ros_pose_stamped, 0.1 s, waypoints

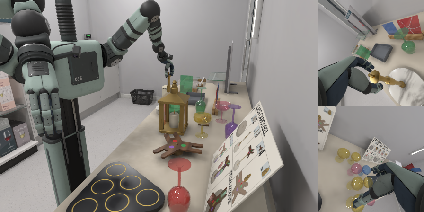R 488 -364 348, -1 0 -100, 87 -50 0, 81, tips 13 -10 103, 18 89 104, 3 90 105, -11 90 102. L 212 564 252, 0 0 -100, -1 -100 0, 43, tips 12 -11 105, 19 -67 106, 5 -67 106, -8 -34 56. Base. Camera 882 -578 513, -52 79 -33, 84 54 -1
right_pose: {position: {x: 0.4882, y: -0.3644, z: 0.3480}, orientation: {x: 0.866, y: 0.500, z: -0.003, w: 0.000}}
right_gripper: {position: 0.0806}
right_thumb: {thumb_x: 0.0125, thumb_y: -0.0103, thumb_z: 0.1033}
right_index: {index_x: 0.0177, index_y: 0.0890, index_z: 0.1043}
right_middle: {middle_x: 0.0033, middle_y: 0.0896, middle_z: 0.1053}
right_ring: {ring_x: -0.0105, ring_y: 0.0899, ring_z: 0.1022}
left_pose: {position: {x: 0.2119, y: 0.5644, z: 0.2521}, orientation: {x: 1.000, y: -0.003, z: -0.002, w: 0.000}}
left_gripper: {position: 0.0434}
left_thumb: {thumb_x: 0.0124, thumb_y: -0.0113, thumb_z: 0.1045}
left_index: {index_x: 0.0195, index_y: -0.0674, index_z: 0.1057}
left_middle: {middle_x: 0.0054, middle_y: -0.0671, middle_z: 0.1058}
left_ring: {ring_x: -0.0082, ring_y: -0.0339, ring_z: 0.0556}
base: {forward: 0.0000, left: 0.0000, turn_left: 0.000}

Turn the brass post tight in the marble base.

right_pose: {position: {x: 0.4871, y: -0.3643, z: 0.3486}, orientation: {x: 0.865, y: 0.502, z: -0.005, w: 0.002}}
left_pose: {position: {x: 0.2123, y: 0.5654, z: 0.2528}, orientation: {x: 0.992, y: 0.126, z: 0.002, w: -0.001}}
left_thumb: {thumb_x: 0.0124, thumb_y: -0.0108, thumb_z: 0.1045}
left_index: {index_x: 0.0196, index_y: -0.0682, index_z: 0.1056}
left_ring: {ring_x: -0.0082, ring_y: -0.0339, ring_z: 0.0550}
base: {forward: -0.0001, left: 0.0000, turn_left: 0.000}
